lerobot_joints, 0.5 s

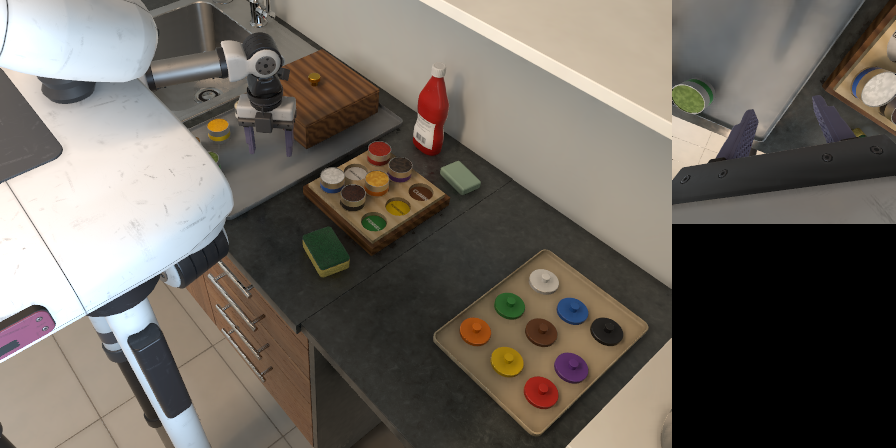R joints -100 97 85 121 81 91 113, 561 254 110, 0 -1 -100, 71 -71 0, 68. Torso joints 636. Base. Camera 52 -574 951, 43 51 -75, 77 -63 1
{"j1.pos": -99.7, "j2.pos": 96.7, "j3.pos": 84.7, "j4.pos": 121.3, "j5.pos": 81.1, "j6.pos": 90.9, "j7.pos": 113.1, "grip.pos": 62, "t1.pos": 636.2, "forward.pos": 0.0, "left.pos": 0.0, "turn_left.pos": 0.0}

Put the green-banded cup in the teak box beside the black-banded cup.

{"j1.pos": -113.9, "j2.pos": 93.6, "j3.pos": 88.2, "j4.pos": 117.3, "j5.pos": 85.7, "j6.pos": 90.2, "j7.pos": 131.6, "grip.pos": 62, "t1.pos": 636.2, "forward.pos": 0.0, "left.pos": 0.0, "turn_left.pos": 0.0}
